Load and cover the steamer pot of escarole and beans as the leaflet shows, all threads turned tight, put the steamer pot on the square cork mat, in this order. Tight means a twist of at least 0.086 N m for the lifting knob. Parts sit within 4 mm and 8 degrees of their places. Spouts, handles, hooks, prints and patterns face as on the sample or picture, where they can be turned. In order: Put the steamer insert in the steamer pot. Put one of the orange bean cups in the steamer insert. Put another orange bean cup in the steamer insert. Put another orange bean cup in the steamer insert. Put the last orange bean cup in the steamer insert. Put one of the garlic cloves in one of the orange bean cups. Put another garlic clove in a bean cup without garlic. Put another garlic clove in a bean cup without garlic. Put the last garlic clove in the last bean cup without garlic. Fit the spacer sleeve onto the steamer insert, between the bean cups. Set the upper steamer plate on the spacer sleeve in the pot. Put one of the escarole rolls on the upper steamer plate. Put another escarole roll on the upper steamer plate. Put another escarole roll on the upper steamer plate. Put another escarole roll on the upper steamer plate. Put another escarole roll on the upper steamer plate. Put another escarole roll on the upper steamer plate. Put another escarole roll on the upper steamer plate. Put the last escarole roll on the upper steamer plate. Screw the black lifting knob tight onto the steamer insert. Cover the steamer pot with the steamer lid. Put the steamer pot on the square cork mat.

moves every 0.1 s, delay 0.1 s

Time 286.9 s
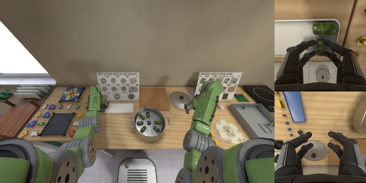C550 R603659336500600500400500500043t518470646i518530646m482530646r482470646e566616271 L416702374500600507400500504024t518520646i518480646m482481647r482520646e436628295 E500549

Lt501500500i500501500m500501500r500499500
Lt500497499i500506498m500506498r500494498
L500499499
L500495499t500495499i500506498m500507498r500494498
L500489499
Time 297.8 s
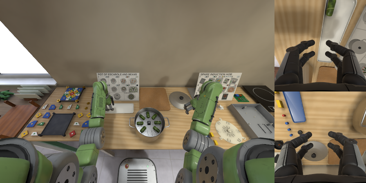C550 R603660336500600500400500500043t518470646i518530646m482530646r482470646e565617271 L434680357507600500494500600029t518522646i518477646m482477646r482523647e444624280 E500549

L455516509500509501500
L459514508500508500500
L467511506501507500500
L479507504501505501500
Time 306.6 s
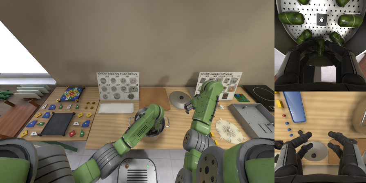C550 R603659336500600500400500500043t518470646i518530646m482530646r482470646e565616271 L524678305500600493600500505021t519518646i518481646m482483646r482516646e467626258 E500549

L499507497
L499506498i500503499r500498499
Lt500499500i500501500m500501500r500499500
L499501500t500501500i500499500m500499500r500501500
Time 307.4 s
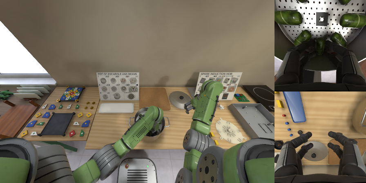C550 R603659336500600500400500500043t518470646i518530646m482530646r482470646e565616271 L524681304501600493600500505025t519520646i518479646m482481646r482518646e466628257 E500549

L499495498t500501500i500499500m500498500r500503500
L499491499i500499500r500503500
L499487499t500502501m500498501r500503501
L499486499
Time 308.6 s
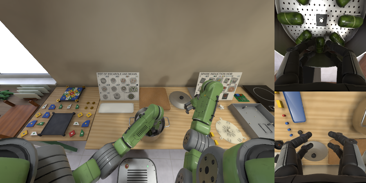C550 R603659336500600500400500500043t518470646i518530646m482530646r482470646e565616271 L524679305500600492600500506029t519523647i518478646m482478647r482522647e467627258 E500549

L499506499
hold
L499500499
hold
Lt500494500i500504500m500505500r500495500
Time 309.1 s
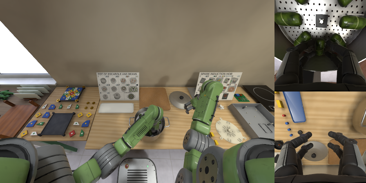C550 R603659336500600500400500500043t518470646i518530646m482530646r482470646e565616271 L524681305501600492600500506029t519523647i518478646m482478647r482522647e467627258 E500549

hold
Li500504500r500495500
Lt500497499i500504499m500505499r500495499
Lt500496498i500507498m500507498r500494498
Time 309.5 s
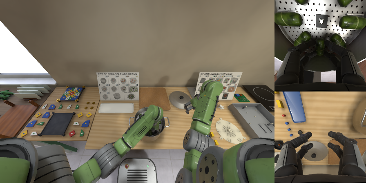C550 R603659336500600500400500500043t518470646i518530646m482530646r482470646e565616271 L524681305501600492600500506022t519518647i518481647m482482647r482518647e467627258 E500549

Li500506498m500506498
Lt500494498i500508498m500507498r500494498
L499498498
L499498498500501500500t500496499i500505499m500505499r500496499
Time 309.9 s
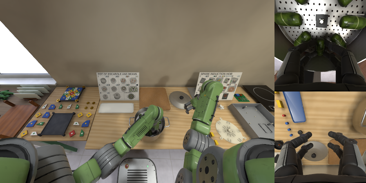C550 R603659336500600500400500500043t518470646i518530646m482530646r482470646e565616271 L524680305501600492600500506019t519517646i518482646m482484647r482516646e467627258 E500549

L498500497
Lt500498499i500502499m500502499r500498499
Lt500500499i500500499m500500499r500500499
Lt500501500i500499500m500499500r500501500
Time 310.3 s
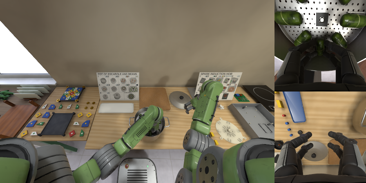C550 R603659336500600500400500500043t518470646i518530646m482530646r482470646e565616271 L524681305500600492600500505019t519517646i518482646m482483647r482516646e467627258 E500549

Lt500502500i500498500m500498500r500502500
Lt500503500i500498500m500497500r500503500
Lt500503500i500497500m500496500r500504500
Lt500503500m500496500r500504500
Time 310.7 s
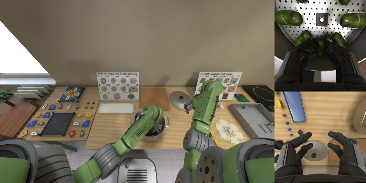C550 R603659336500600500400500500043t518470646i518530646m482530646r482470646e565616271 L524681305500600492600500505025t519520646i518480646m482481647r482519646e467627258 E500549

hold
L499498499
L499496499i500499500
L499492499
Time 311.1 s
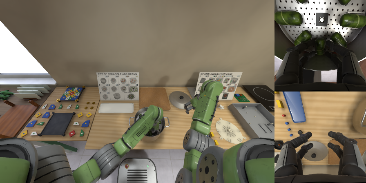C550 R603659336500600500400500500043t518470646i518530646m482530646r482470646e565616271 L524680305501600492600500505028t519522646i518478646m482478647r482522646e467627258 E500549

L499489499
L499488499
L499490499
L499493499
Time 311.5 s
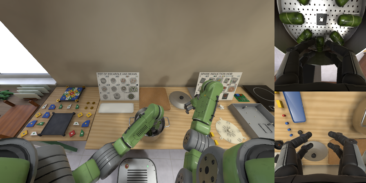C550 R603659336500600500400500500043t518470646i518530646m482530646r482470646e565616271 L524675305501600492600500505029t519522646i518477646m482478647r482522646e467625258 E500549

hold
hold
hold
L499494499500501500500
L497490499500504500500
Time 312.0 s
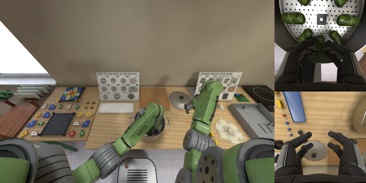C550 R603659336500600500400500500043t518470646i518530646m482530646r482470646e565616271 L524674305500600492600500505029t519522646i518477646m482478647r482522646e467624258 E500549

L493491501501512500500
L488494504501521500500
L483497506501531500500
L479499507500537500500
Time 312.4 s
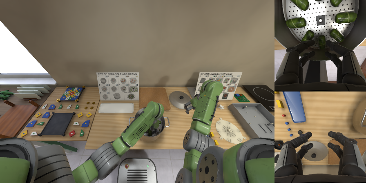C550 R603659336500600500400500500043t518470646i518530646m482530646r482470646e565616271 L520671306499600493598500481029t519522646i518477646m482478647r482522646e465621258 E500549

L479499507500537500500
L481501507500534500500
L487508504500524501500
L493515501500513501500
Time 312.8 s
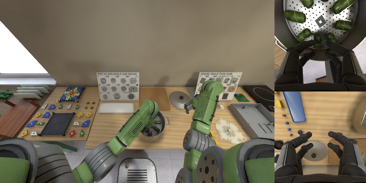C550 R603659336500600500400500500043t518470646i518530646m482530646r482470646e565616271 L512673310495600495574500432029t519522646i518477646m482478647r482522646e463618257 E500549

L497517499500505500500
L499515500
L499512499
L499509499t500498500i500502500m500503500r500498500
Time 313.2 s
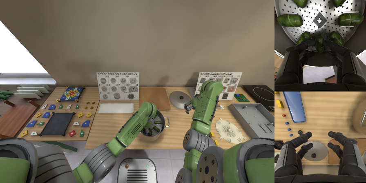C550 R603659336500600500400500500043t518470646i518530646m482530646r482470646e565616271 L511679310495600495571500429029t519522646i518477646m482478647r482522646e462621256 E500549

L499504499t500496500i500504500m500505500r500496500
Lt500496500
Lt500499500i500501500m500501500r500499500
Lt500497499i500505499m500505498r500496499
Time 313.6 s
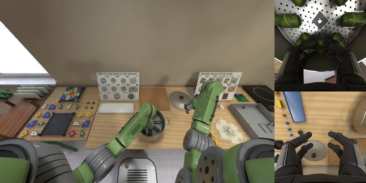C550 R603659336500600500400500500043t518470646i518530646m482530646r482470646e565616271 L511681310495600495571500429023t519519646i518480647m482482647r482519646e462622256 E500549

Lt500496499i500507498m500507498r500495499
Lr500494499
L499498499t500496499
L498498498m500504499
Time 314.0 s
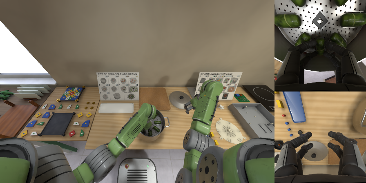C550 R603659336500600500400500500043t518470646i518530646m482530646r482470646e565616271 L511680310495600495571500429020t519518646i518482646m482485646r482517646e462622256 E500549

hold
L498500498t500497499i500504499m500503499r500497499
Lt500499500i500501500m500501500r500499500
Lt500501500i500499500m500499500r500501500
Lt500502500i500498500m500498500r500502500
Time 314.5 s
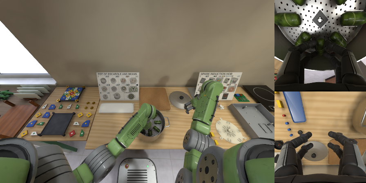C550 R603659336500600500400500500043t518470646i518530646m482530646r482470646e565616271 L511680310495600495571500429020t519518646i518482646m482485646r482517646e462622256 E500549

Lt500503500i500498500m500498500r500503500
Lt500503500i500497500m500497500r500503500
Lm500495500r500504500
hold
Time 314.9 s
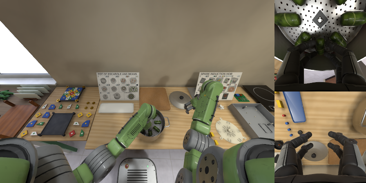C550 R603659336500600500400500500043t518470646i518530646m482530646r482470646e565616271 L511680310495600495571500429027t519521646i518479646m482481646r482520646e462622256 E500549

Lt500501500
L499497499i500499500
L499494499m500499500
L499491499
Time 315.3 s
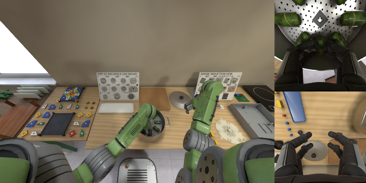C550 R603659336500600500400500500043t518470646i518530646m482530646r482470646e565616271 L511679310495600495571500429029t519522646i518478646m482478646r482522646e462621256 E500549

L499488498
L499488499
L499491499
hold
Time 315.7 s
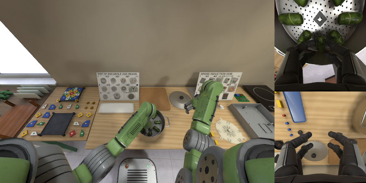C550 R603659336500600500400500500043t518470646i518530646m482530646r482470646e565616271 L511675310495600495571500429029t519522646i518478646m482478646r482522646e462619256 E500549

hold
hold
R501499497500493500500 L499493499
R502500494500484500500 L499486499e502498502
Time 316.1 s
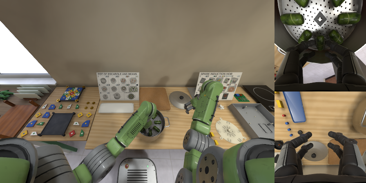C550 R603659336500600500400500496043t518470646i518530646m482530646r482470646e565616271 L511674309495600495571500429029t519522646i518477646m482478646r482522646e462619256 E500549

R505500491500473500500 L499481501e503498503
R507501489500463500500 L498479502500498500500e503495504
R508500488500457500500 L489485504501492501500e498498501
R508501487500456500500e500499493 L477494505501485501500e492503497
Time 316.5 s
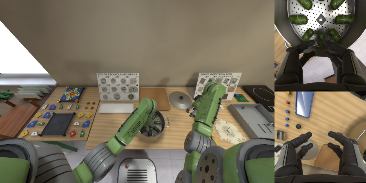C550 R606661332499600500415499448043t518470646i518530646m482530646r482470646e565614269 L509667311495600495574501433029t519522646i518477646m482478646r482522646e462619257 E500549

R509501487501455499500e501504494 L464498507501478501500
R508501487501456499500e501503494 L455498509502472501500
R508500487500456499500e501502495 L449498510502468501500
R508501487500455500500e502504496 L448499510502467501500e492501495
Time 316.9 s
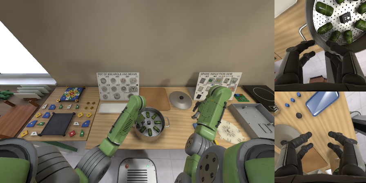C550 R610660327500600500466500406043t518470646i518530646m482530646r482470646e566614266 L491665315496600496595502468029t519522646i518477646m482478646r482522646e456620253 E500549

R509501488500455500500 L448499511502467501500e490503492
R510501488500456499500 L448499512502467501500
R509501487500457499500 L449499514502468502500
R508501488500459500500 L450498516502469502500
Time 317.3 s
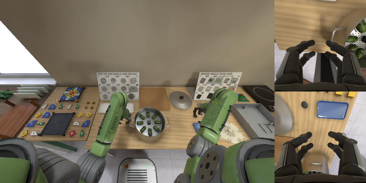C550 R615661322500600501531500405043t518470646i518530646m482530646r482470646e566612263 L469665321498600497599503516029t519522646i518477646m482478646r482522646e452621250 E500549

R506501491499468500500 L451498520502470501500
R504500494500479499500 L452498523502472501500
R501500497500489500500 L453498525501473501500
R500499498 L453497526501473501500
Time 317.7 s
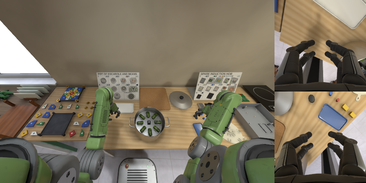C550 R617661319500600500562500422043t518470646i518530646m482530646r482470646e566610262 L449664331499600498582503557029t519522646i518477646m482478646r482522646e450622258 E500549

L452497524502472501500
Re501520502 L451497519502470501500
Re501519502 L449497513501468501500
L448496507501466501500
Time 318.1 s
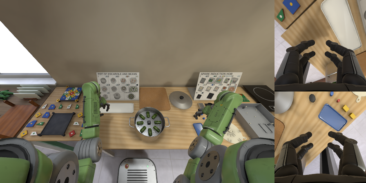C550 R617661319500600500562500422043t518470646i518530646m482530646r482470646e566611262 L428663339499600498550502587029t519522646i518477646m482478646r482522646e444622268 E500549

Re501517502 L447496499502465501500e484495508
L449496493502465500500
L455497491501467500500
Re500508501 L462497491501473501500
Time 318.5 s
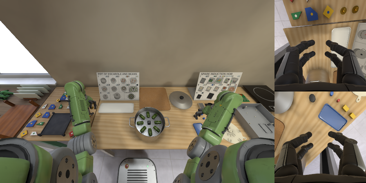C550 R617661319500600500562500422043t518470646i518530646m482530646r482470646e567613262 L406662338500600500499500600029t519522646i518477646m482478646r482522646e437621271 E500549

L473498493501481501500
L484499495500489500500
L493499497500495500500
hold
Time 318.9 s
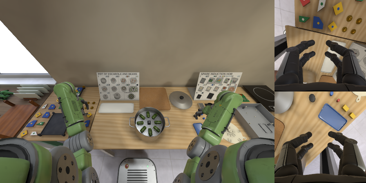C550 R617661319500600500562500422043t518470646i518530646m482530646r482470646e567614262 L398661336500600500479500598029t519522646i518477646m482478646r482522646e434621271 E500549

hold
hold
hold
L501499499
hold
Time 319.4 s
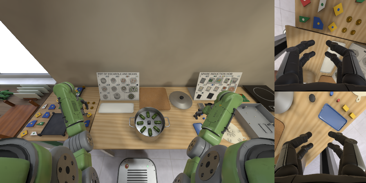C550 R617661319500600500562500422043t518470646i518530646m482530646r482470646e567614262 L398661336500600500479500598029t519522646i518477646m482478646r482522646e434621271 E500549

hold
hold
B503497500
B513491500
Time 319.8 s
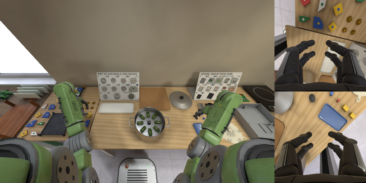C550 R617661319500600500562500422043t518470646i518530646m482530646r482470646e567614263 L398661336500600500480500598029t519522646i518477646m482478646r482522646e435621272 E500549

B526483501
B537477501
B542473501
B541474500
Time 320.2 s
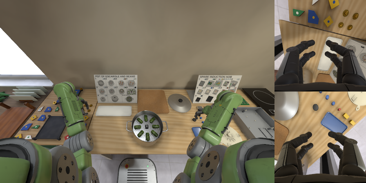C550 R618661320500600500562500422043t518470646i518530646m482530646r482470646e568615264 L399661337500600501480499598029t519522646i518477646m482478646r482522646e435621273 E500549

B535477500
L498499495 B524484500
B511493501
hold
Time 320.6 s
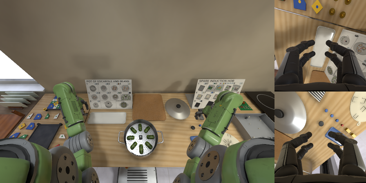C550 R616662316499600499562500422043t518470646i518530646m482530646r482470646e564614258 L397661333499600500480500598029t519522646i518477646m482478646r482522646e432621267 E500549

hold
R497498498
hold
hold
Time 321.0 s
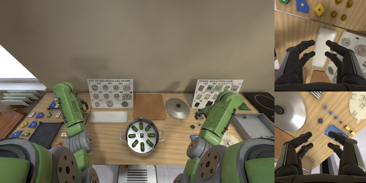C549 R618660320500600500562500422043t518470646i518530646m482530646r482470646e569614265 L399661337500600501480499598029t519522646i518477646m482478646r482522646e436621274 E500549

hold
hold
hold
hold
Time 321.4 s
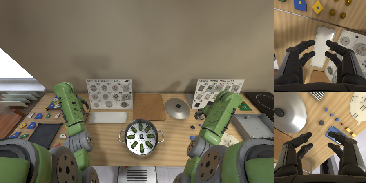C550 R617661318500600500562500422043t518470646i518530646m482530646r482470646e566614262 L398661335500600500480500598029t519522646i518477646m482478646r482522646e434621271 E500549

R498505496
R499515498
R499529498
R499539497
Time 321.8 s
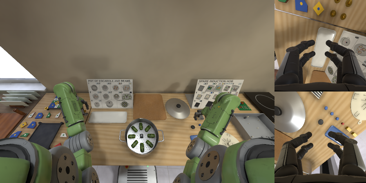C550 R617668319500600500562500422043t518470646i518530646m482530646r482470646e567618262 L398661336500600500480500598029t519522646i518477646m482478646r482522646e434621272 E500549

R499545494
R499542493
R498531494
R499519496501500499500
